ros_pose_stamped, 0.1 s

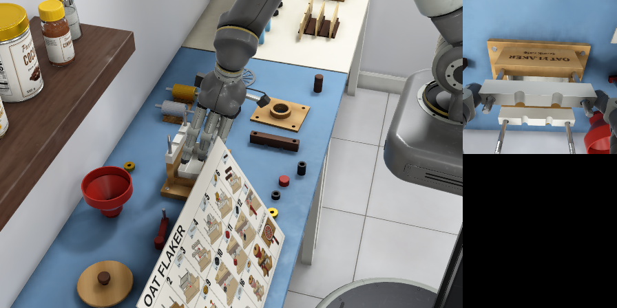R 555 73 146, 21 3 -98, -10 100 1, 122, tips 0 -75 176, 30 106 172, 0 70 178, -30 99 175. Base. Camera 89 1090 1098, 28 -68 -67, -93 -38 -1
pose: {position: {x: 0.5555, y: 0.0727, z: 0.1462}, orientation: {x: -0.047, y: 0.993, z: 0.012, w: 0.107}}
gripper: {position: 0.1216}
thumb: {thumb_x: 0.0000, thumb_y: -0.0752, thumb_z: 0.1762}
index: {index_x: 0.0303, index_y: 0.1060, index_z: 0.1716}
middle: {middle_x: 0.0000, middle_y: 0.0696, middle_z: 0.1782}
ring: {ring_x: -0.0303, ring_y: 0.0991, ring_z: 0.1750}
base: {forward: 0.0000, left: 0.0000, turn_left: 0.000}

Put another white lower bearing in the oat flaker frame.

pose: {position: {x: 0.5546, y: 0.0730, z: 0.1231}, orientation: {x: -0.047, y: 0.993, z: 0.012, w: 0.108}}
gripper: {position: 0.1064}
thumb: {thumb_x: 0.0000, thumb_y: -0.0527, thumb_z: 0.1783}
index: {index_x: 0.0303, index_y: 0.1093, index_z: 0.1690}
middle: {middle_x: 0.0000, middle_y: 0.0355, middle_z: 0.1782}
ring: {ring_x: -0.0303, ring_y: 0.0989, ring_z: 0.1751}
